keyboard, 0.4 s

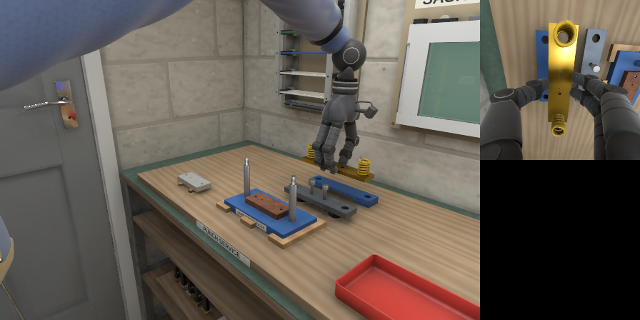R 244 288 779, -4 100 -2, -78 -5 -62, 38, tips 0 -31 176, 15 30 178, -15 30 178. Camera 1170, -1 34 94, 100 2 0

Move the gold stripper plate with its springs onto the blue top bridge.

> f16 x15
